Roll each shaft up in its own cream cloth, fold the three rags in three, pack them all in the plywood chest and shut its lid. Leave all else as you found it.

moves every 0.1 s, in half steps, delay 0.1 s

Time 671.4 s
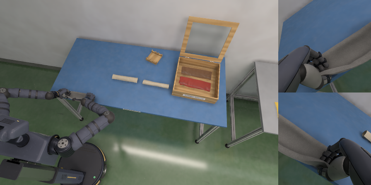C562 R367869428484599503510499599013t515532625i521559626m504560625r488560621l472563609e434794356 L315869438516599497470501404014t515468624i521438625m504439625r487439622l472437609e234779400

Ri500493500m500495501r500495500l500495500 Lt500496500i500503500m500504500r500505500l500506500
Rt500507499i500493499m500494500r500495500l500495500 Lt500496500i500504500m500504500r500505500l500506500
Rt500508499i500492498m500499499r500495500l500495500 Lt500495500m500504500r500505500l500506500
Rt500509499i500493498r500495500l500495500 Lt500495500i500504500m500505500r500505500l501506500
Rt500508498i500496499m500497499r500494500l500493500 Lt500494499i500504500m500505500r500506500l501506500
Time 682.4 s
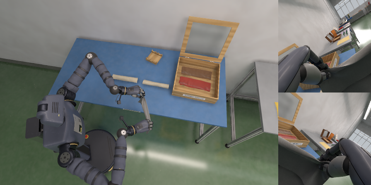C562 R510795336552581525579443523000t515541624i524552626m504551624r488547622l472549609e451772237 L502796388558581493418557496000t514463626i520450625m504449626r487453622l473451609e410757458

B524498433
B522498437
B520498441
B519498446
L497498500 B518498451
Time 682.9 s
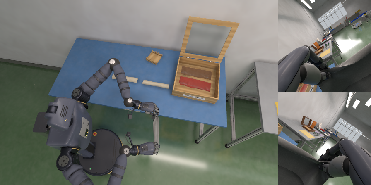C562 R517795303556581513582443505000t515541624i524552626m504551624r488547622l472549609e440772221 L521796356555581480419557514000t514463626i520450625m504449626r487453622l473451609e443757446

R500500500 B515498457
B513499463
L496498505 B511499468
R498498503 B509499473
B506499479
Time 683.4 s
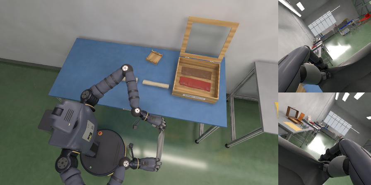C562 R519795279558581504581442493000t515541624i524552626m504551624r488547622l472549609e428772209 L530796331551581472423558526000t514463626i520450626m504449626r487453622l473451609e470757430

R499498502 B504499486
R499498504 L499500504i500510496 B502499493
R499498504 L499500504 B503499497
B509499499
B517499500
